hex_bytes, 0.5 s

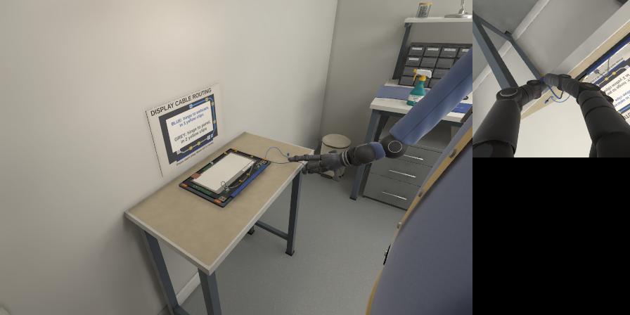R 280 644 917, -70 55 46, -71 -63 -32, 42, tips 0 -18 180, 15 -4 169, -15 97 175. Base. Camera 1468, -3 52 85, 100 5 0

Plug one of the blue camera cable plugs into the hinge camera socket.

6D39D5769693931699D39800800800800800800800800800800800800
